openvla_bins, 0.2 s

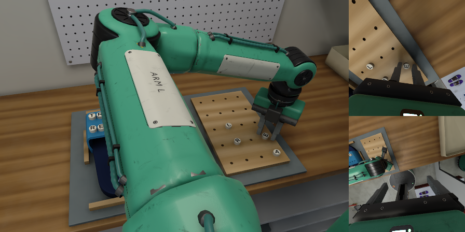R 417 -207 472, -3 72 69, 99 -9 13, 110. L 253 45 721, -3 72 69, 85 38 -37, 28. Camera 565, 3 -72 -69

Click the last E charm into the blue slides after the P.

128 128 128 128 128 128 255 128 130 130 127 126 127 65
